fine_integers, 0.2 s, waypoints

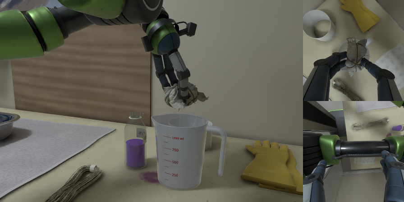R 241 -242 470, 0 0 -100, 100 0 0, 126, tips 0 -75 146, 12 74 147, -12 74 147. L 637 -293 213, 22 -26 -94, -75 -66 0, 26, tips 0 22 146, 12 -21 148, -12 -21 147. Camera 137 -435 286, 91 37 -19, 38 -92 1
24063,-24209,47026,-22192,-22193,-3,12610,0,-7483,14560,1152,7361,14675,-1151,7361,14675,63736,-29293,21303,26996,-12111,4699,2615,0,2234,14611,1152,-2093,14754,-1151,-2088,14748

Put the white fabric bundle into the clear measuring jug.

24088,-24167,47031,-22203,-22201,1,12610,0,-7483,14560,1152,7360,14675,-1151,7360,14675,63442,-29854,21346,26802,-12426,4773,1110,0,1871,14519,1152,-1834,14679,-1151,-1794,14672
